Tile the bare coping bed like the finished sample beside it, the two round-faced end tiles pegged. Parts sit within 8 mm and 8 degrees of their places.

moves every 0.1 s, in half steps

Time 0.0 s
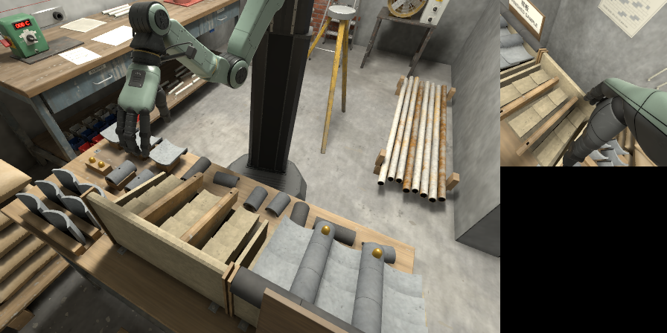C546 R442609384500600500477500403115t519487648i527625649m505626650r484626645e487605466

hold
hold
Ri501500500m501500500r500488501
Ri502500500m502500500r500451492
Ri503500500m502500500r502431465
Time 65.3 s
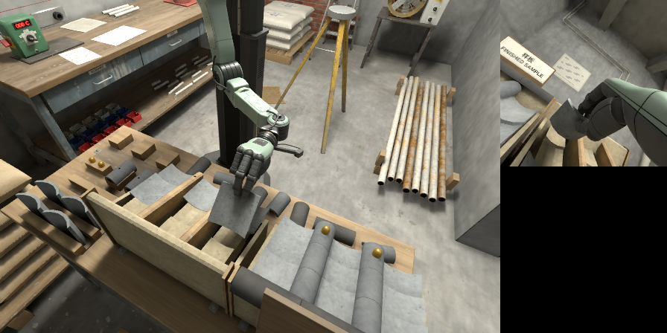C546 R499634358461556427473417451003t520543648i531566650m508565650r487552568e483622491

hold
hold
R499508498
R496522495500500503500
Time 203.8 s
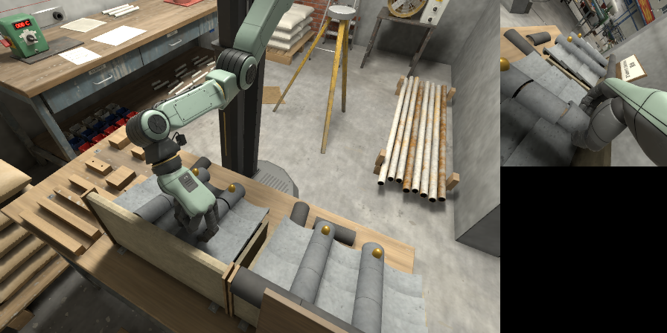C546 R469643336485596476588502452045t520522648i531587650m508586649r486552567e493588434

R499516498
hold
hold
R497510500500500500500t502520497m499493499
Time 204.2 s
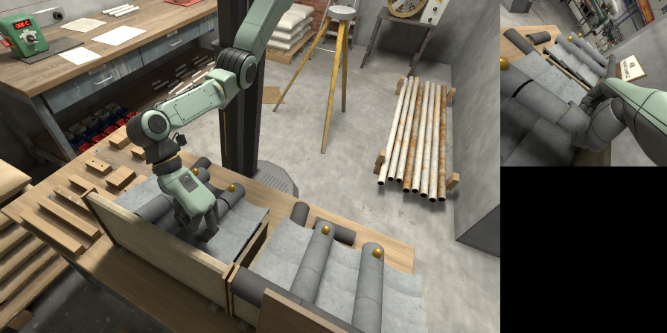C546 R469644336485596475588502452045t520522648i531587650m508585649r486552567e493588434

R498504501497500500500
R498496501491498501500
R501488504484498505500
R503484508479500508500
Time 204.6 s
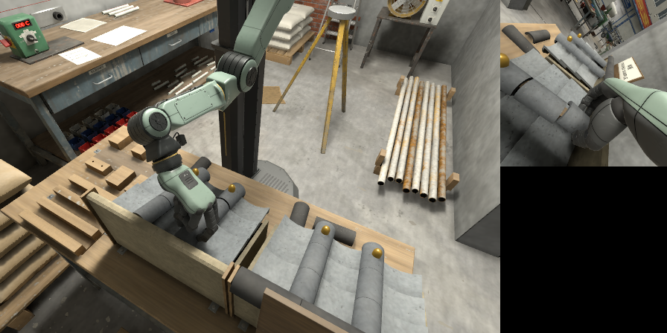C546 R469642336484594469588499453045t520523649i531587650m508586650r486552567e494593437

R505486511478500511500
R504488509483500510500
R502494503488500507500
R500498500
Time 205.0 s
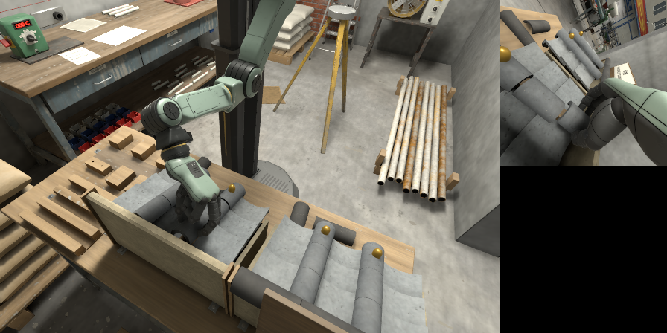C546 R470640337478587457588499453045t520523649i531587650m508586650r486552567e498602445

R500500500498500501500
hold
R501498502
hold
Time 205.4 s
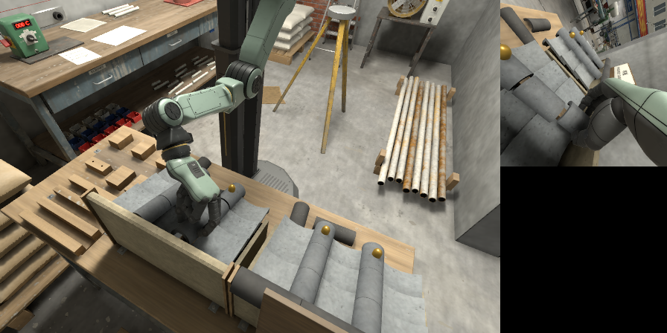C546 R470640337477587456588499453045t520523649i531587650m508586650r486552567e498602445

R500506500500498500500
R499512498502498499500
R499512498
R499510498502498499500
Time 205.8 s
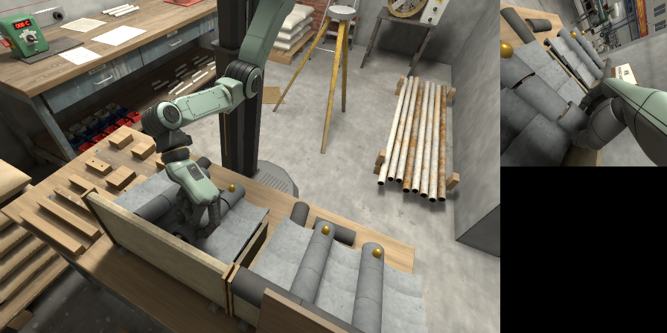C546 R469642337478587457588499453045t520523649i531587650m508586650r486552567e498601444

R501510502
R501508504502500499500
R501512504503500498500
R500512500
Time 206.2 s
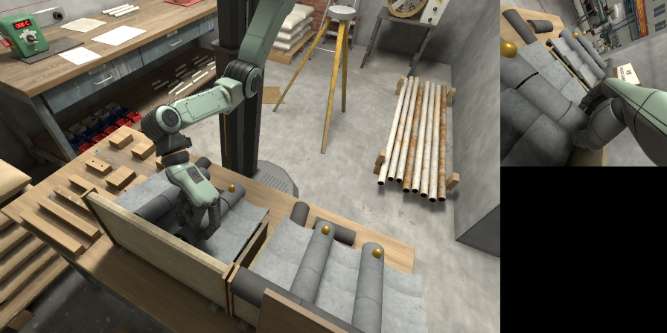C546 R469644337479588458589499454045t520523649i531587650m508586650r486552567e497601444

hold
R501502502
R501500502
hold
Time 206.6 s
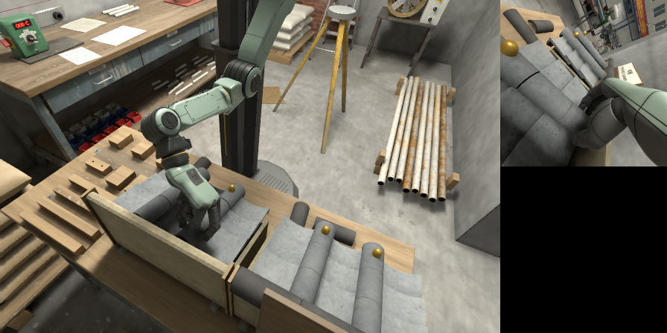C546 R469645337480588458589499454045t520523649i531587650m508586650r486552567e497601444

hold
R500502500t501515497i499492498m500494498
Rt500505499i500497499m500498499
R500500500t500499500i500501500m500501500
R500500500
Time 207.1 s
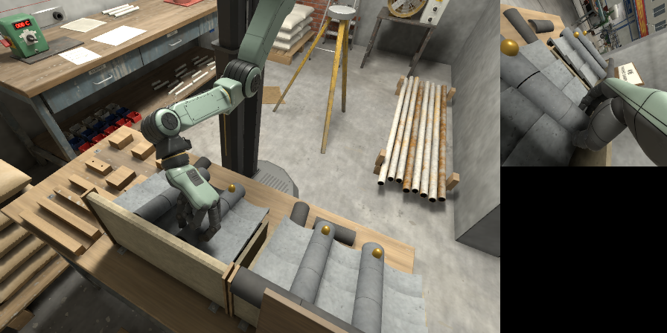C546 R469646337480588458589499454048t520521649i531588650m508587650r486552567e497601444

Ri500501500m500501500
Rt500499500i500501500m500501500
Rt500497500i500503500m500503500
Rt500495500i500506500m500507500r500499503
Rt500497500i500505500m500506500r500499506
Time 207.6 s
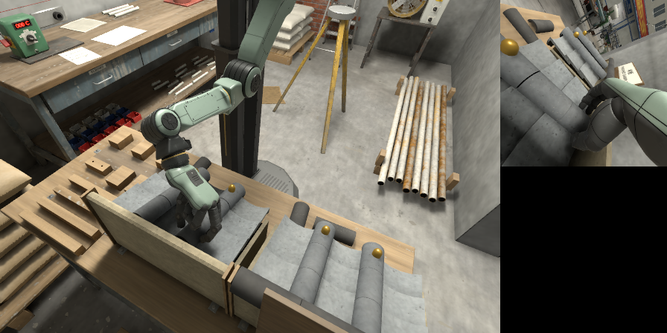C546 R469646337480588458589499454057t520517649i531593650m508593650r486551569e497601444

Rt500502500i500501500m500501500r501499506
R501494502t500499500i500502500m500502500r501499507
R502484503t500496500i500505500m500506500r500499506
R508468514502506499500t500495500r500499505
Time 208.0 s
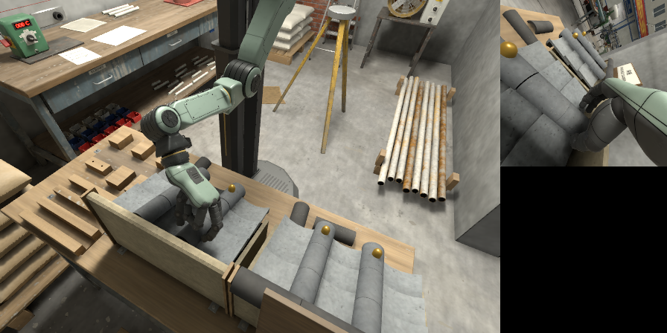C546 R470643338479589458589499454063t520515649i531597650m508598650r486549578e497601444

R515450524502512496500
R530456535502518493500t500498500r500499501
R547480547504522492500i500501500
R562502554504526492500
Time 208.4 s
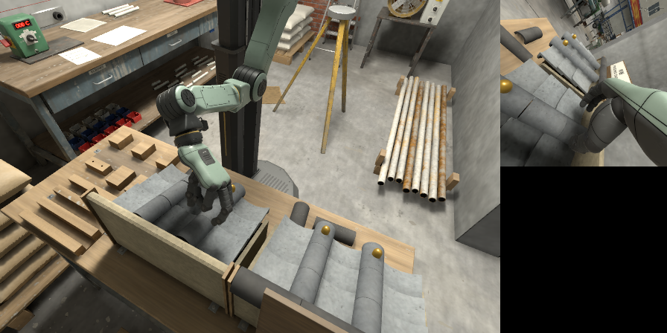C546 R476636345478590463582496443067t520513649i531599650m508599650r486548580e503609451

R576518553503532490500
R587532551503534490500
R590538548503534490500
R591538543503534488500
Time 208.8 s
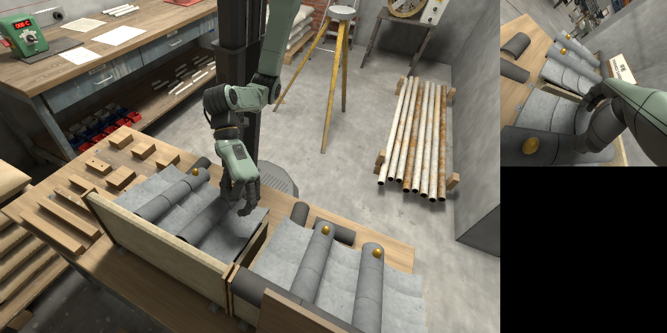C546 R496643358476593472562492422068t520512649i531600650m508600650r486548580e518621466

R593540539503534488500
R593540536503534490500
R593540536503534490500
R593540536503534488500
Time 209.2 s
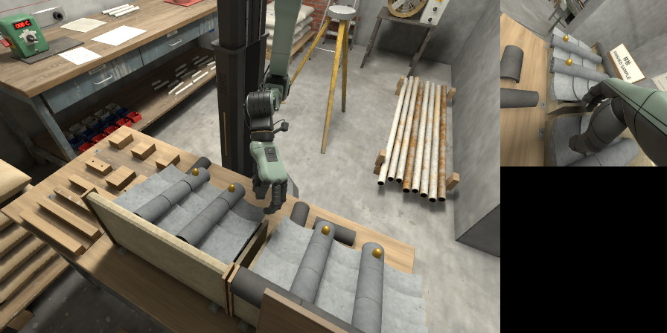C546 R517652367477595480538490408068t520512649i531600650m508600650r486548580e530628482

R593540536503534488500
R594540533503534488500
R594538530502534486500
R594540530504534485500
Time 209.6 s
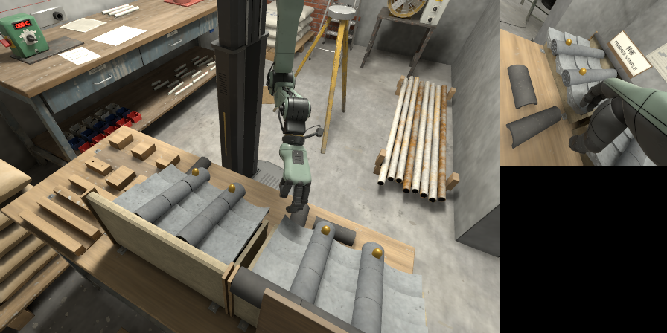C546 R538661375482598488512490401068t520512649i531600650m508600650r486548580e536630493

R594542528505534486500
R595542522505532486500
R595544512505532486500
R592544494505534486500
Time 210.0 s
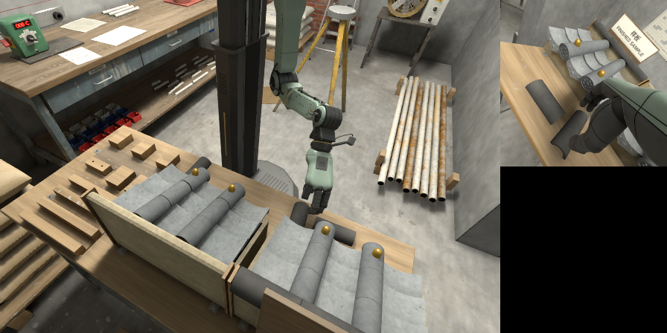C546 R559671379489599495486494401068t520512649i531600650m508600650r486548580e539630494

R585542468504534485500
R574542446505534486500
R562538432503532488500
R549530435502526489500
